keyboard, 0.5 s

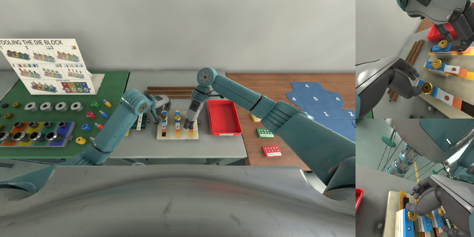R 68 518 255, 0 100 0, -54 0 -84, 24, tips 18 30 124, 24 70 125, 6 70 126. L -70 516 315, 0 100 1, -55 1 -84, 25, tips 13 -30 123, 24 -70 125, 7 -70 125. Base. Head 0 62. Camera 610, 0 88 47, 100 0 0

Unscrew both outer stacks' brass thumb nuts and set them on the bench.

R> a1 f1 w26 x1 thumb -1 -1 0 index 0 -6 0 middle 0 -7 0 L> d1 s26 thumb 0 1 0 index 0 7 0 middle 1 5 0
